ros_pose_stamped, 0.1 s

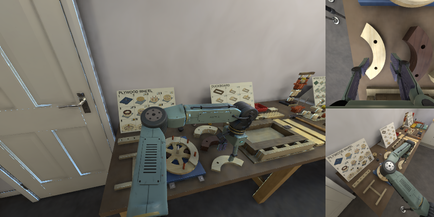R 542 -419 60, -1 0 -100, 100 0 -1, 55. Base. Camera 245 -19 534, 85 -19 -49, -21 -98 0
pose: {position: {x: 0.5416, y: -0.4194, z: 0.0602}, orientation: {x: -0.708, y: -0.706, z: 0.002, w: 0.002}}
gripper: {position: 0.0552}
base: {forward: 0.0000, left: 0.0000, turn_left: 0.000}

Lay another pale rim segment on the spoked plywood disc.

pose: {position: {x: 0.5416, y: -0.4194, z: 0.0472}, orientation: {x: -0.708, y: -0.706, z: 0.002, w: 0.002}}
base: {forward: -0.0002, left: 0.0001, turn_left: 0.000}
